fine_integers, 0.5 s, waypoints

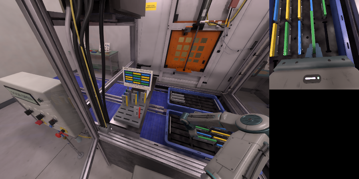R 518 -217 864, -4 -61 -79, -100 6 0, 9. Base. Head 16 35. Camera 8 174 1615, 78 23 -58, 28 -96 0
51788,-21699,86413,17840,-18913,6053,917,0,0,0,2803,6193

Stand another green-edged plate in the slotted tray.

51773,-21397,84714,17830,-18891,6092,6,-3,-5,-10,2792,6192
